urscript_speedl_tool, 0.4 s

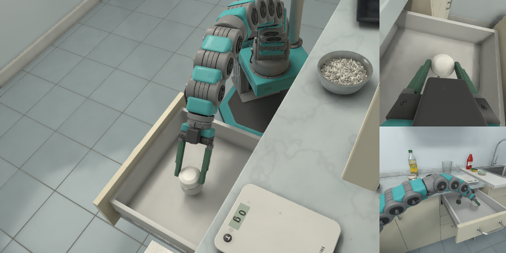R -115 814 471, -28 73 -63, -91 0 40, 61. Camera 1602, -11 78 61, 99 14 0

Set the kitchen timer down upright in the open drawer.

speedl(in_tool([-0.031, 0.000, 0.033, 0.00, 0.00, 0.00]), a=5)
rq_move(91)
